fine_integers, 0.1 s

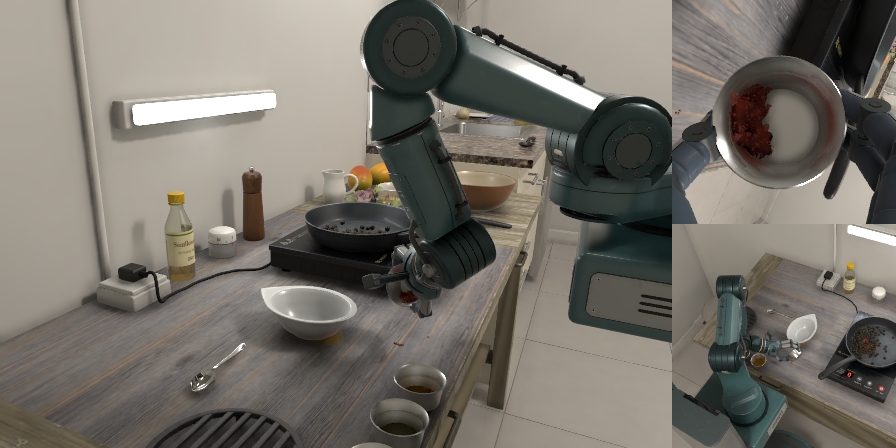R 382 19 98, 46 -71 -53, 45 -33 83, 53, tips 0 -37 122, 10 32 123, -10 30 123. Camera 159 744 426, 42 -86 -30, -90 -44 1
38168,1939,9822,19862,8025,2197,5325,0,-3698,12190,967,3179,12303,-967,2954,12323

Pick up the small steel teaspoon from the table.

38293,1992,9842,20987,5307,3810,3856,0,-2756,12105,967,2429,12213,-967,2164,12218
